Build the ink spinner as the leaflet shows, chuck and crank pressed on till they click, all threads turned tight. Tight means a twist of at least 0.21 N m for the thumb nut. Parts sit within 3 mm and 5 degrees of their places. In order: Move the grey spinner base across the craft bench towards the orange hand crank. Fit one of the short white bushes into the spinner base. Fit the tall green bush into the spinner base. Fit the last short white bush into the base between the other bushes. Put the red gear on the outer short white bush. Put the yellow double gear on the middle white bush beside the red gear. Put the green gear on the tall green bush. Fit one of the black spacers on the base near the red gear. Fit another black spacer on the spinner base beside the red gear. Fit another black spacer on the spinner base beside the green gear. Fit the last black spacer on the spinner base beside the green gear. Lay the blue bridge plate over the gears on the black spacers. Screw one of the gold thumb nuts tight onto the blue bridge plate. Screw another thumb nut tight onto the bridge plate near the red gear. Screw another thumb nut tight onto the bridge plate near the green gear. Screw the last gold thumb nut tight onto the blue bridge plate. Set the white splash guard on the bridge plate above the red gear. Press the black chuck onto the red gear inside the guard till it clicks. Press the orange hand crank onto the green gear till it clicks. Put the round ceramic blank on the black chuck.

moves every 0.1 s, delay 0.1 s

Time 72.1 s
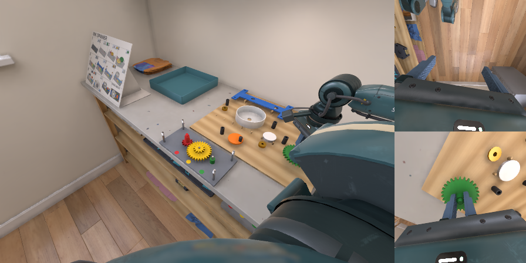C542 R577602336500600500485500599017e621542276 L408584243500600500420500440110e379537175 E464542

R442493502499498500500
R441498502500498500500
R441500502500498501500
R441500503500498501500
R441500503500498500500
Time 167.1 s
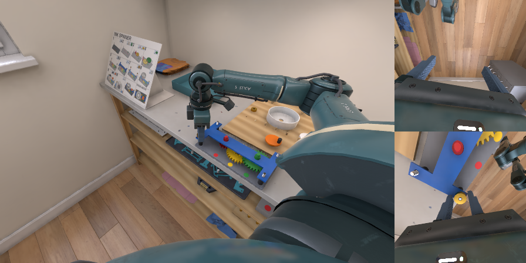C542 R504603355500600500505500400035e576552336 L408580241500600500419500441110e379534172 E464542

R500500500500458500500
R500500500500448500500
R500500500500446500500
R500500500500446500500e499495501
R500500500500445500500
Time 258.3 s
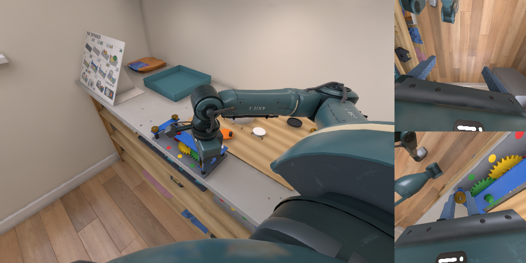C542 R507604327500600500482500598025e581555335 L408581245500600500418500442110e378534177 E464542

R500500500500558500500
R500500500500557500500
R500500500500557500500
R500500500500557500500
R500500500500558500500
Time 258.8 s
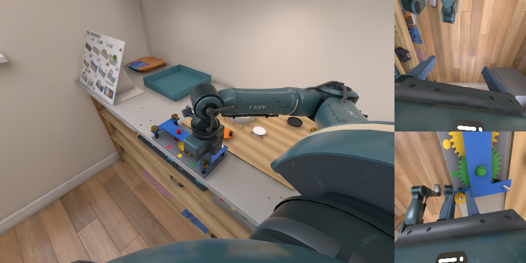C542 R505598322500600499581500559025e579550331 L407576239500600500419500441110e377529171 E464542

R500500500500558500500
R500500500500557500500
R500500500500557500500
R500500500500558500500e500498500
R500500500500552500500
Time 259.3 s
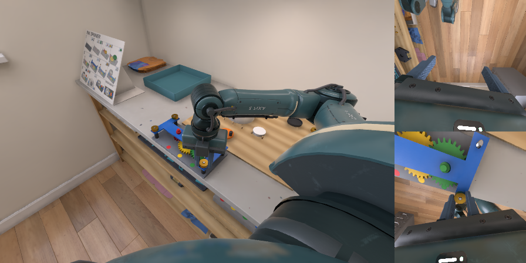C542 R505598322500600499595500470025e579552330 L407576239500600500419500441110e377529171 E464542

R500500500500542500500
R500500500500532500500
R500500500500524500500
R500500500500516500500
hold
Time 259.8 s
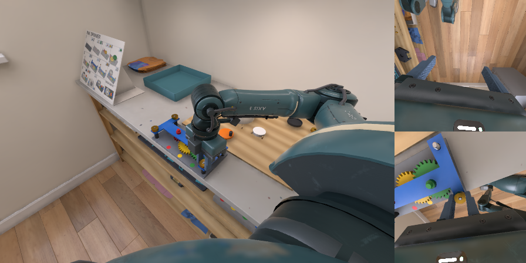C542 R507603327500600499560499420025e582557334 L408581245500600500418500442110e377534177 E464542

hold
hold
R500500500500502500510
R500500500500502500509
hold
hold
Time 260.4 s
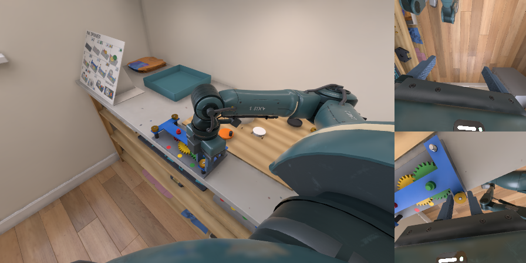C542 R507603327500600499557499418034e582557334 L408581245500600500418500442110e377534177 E464542

hold
hold
R506490504500497500500
R514481509500494500503
R528483519500488500500
R541492527500482500500
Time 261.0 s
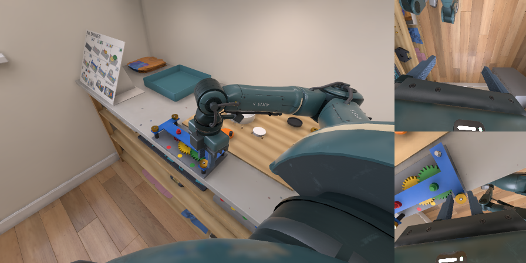C542 R511598329500600499561499421037e588552331 L408581245500600500418500442110e378534177 E464542

R550498532500479500500
R552500533500479500500
R552500532501479500500
R553500529501480500500
R555500527500481499500
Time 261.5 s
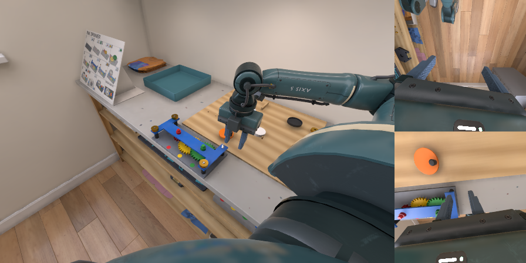C542 R535597344500600499583500445037e605542317 L408581245500600500418500442110e377534177 E464542

R555500525500482499500
R555500524500482500500e515484473
R557500522500483500500e512487476
R557500521500484500500e510489478
R557500520501485500500e507490482
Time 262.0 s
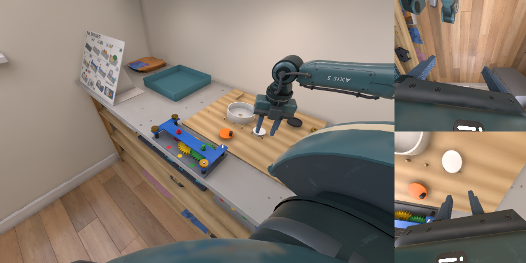C542 R567597357499600499597500476037e614530300 L408581245500600500418500442110e378534177 E464542

R558500519501486499500e505493486
R558499519501486499500e503497492
R558500518500486499500
R558500517500486500500
R558500517500486500500
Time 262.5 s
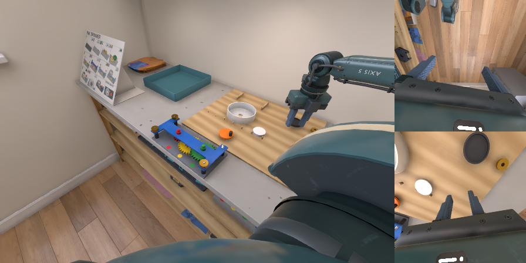C542 R594597366500600500600500499037e616529296 L408581245500600500418500442110e377534177 E464542

R555501517500486499500
R545504514500489499500
R532506510500492499500
R517505506
hold
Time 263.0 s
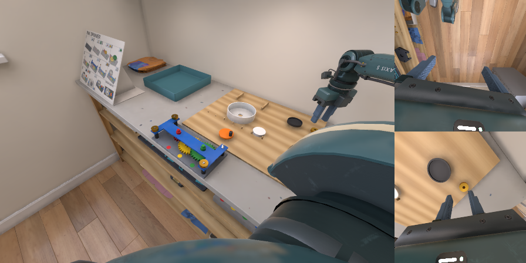C542 R620599373500600500598501519037e614531300 L408581245500600500418500442110e377534177 E464542

hold
hold
hold
R500501500
hold
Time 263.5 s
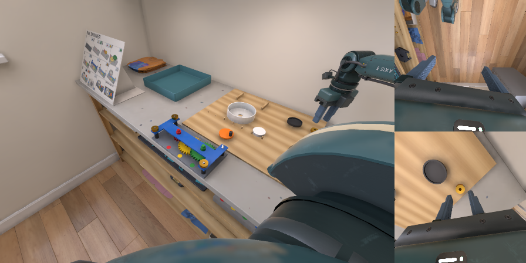C542 R621599374500600500598500520037e614531301 L408581245500600500418500442110e377534177 E464542

hold
hold
R500509500
R500518500
R500525500500499500500
R500526499
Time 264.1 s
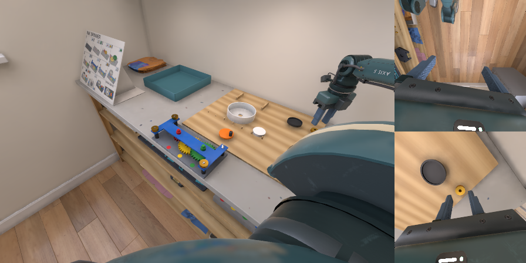C542 R621604374500600500598500520037e614532302 L408581245500600500418500442110e378534177 E464542

R500522499
R500515500
R500507500
hold
hold
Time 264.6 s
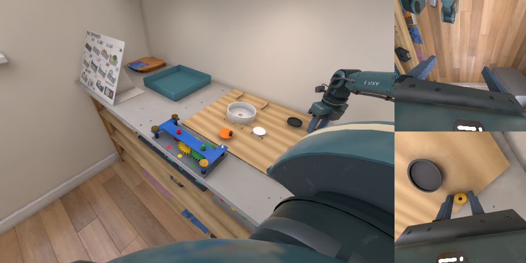C542 R621613374500600500598500521037e613534303 L408581245500600500418500442110e377534177 E464542

R500500500500500500477
hold
hold
hold
hold
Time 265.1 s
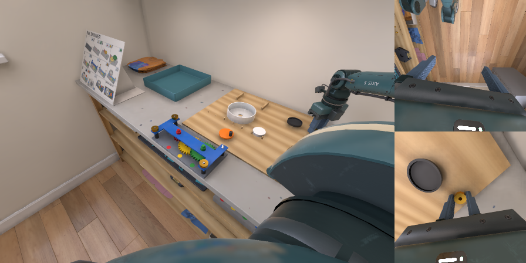C542 R621613374500600500598500521027e613534303 L408581245500600500418500442110e377534177 E464542

hold
R499485500500499500500e503501494
R494470498500496500500
R477462493500485501500
R460465488500473500500
R446475484500464500500
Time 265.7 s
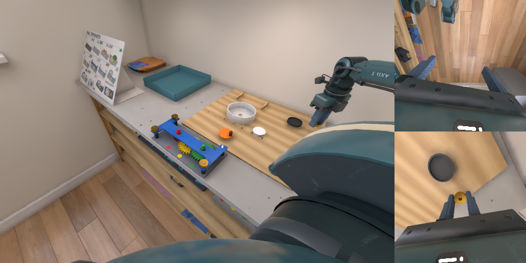C542 R615601372500600500594500535027e615532300 L408581245500600500418500442110e377534177 E464542

R440488481500460500500
R437496480499458501500
R436499481499457501500
R436501481500457501500e498508508
R436501480500457500500
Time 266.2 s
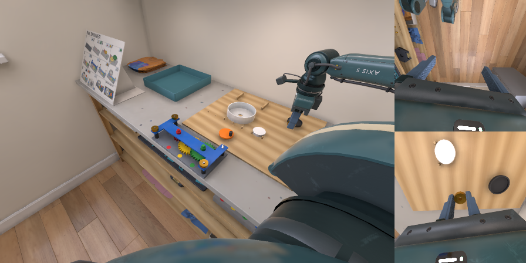C542 R583596363500600500545500589027e616529296 L408581245500600500418500442110e377534177 E464542

R436500480499458500500
R436500480499458500500
R436501481499458501500
R437500481500458501500
R438500481500458500500
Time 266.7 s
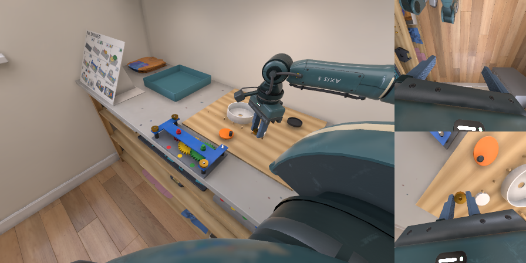C542 R547596352500600500463500593027e609538311 L408581245500600500418500442110e378534177 E464542

R440500481500459500500
R450503485500467500500
R464506489500477500500
R481505494500487501500
R494503498
